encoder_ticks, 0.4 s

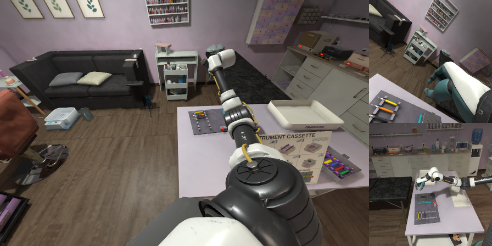R joints 46 51 66 26 -67 13, 543 -687 351, 23 -15 -96, 79 -55 27, 6, tips 15 31 124, 16 62 126, 7 43 74, -10 40 66, -22 39 59. Torso joints 447. Base. Head -40 45. Camera 54 -58 712, 54 -45 -71, -64 -77 0
2571,2627,2805,2346,1284,2197,6,15,31,124,16,62,126,7,43,74,-10,40,66,-22,39,59,447,0,0,2048,1592,2561

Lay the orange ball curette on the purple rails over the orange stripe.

2575,2619,2808,2335,1279,2199,6,15,31,124,16,62,126,7,43,74,-10,40,65,-21,39,59,447,0,-1,2048,1592,2561
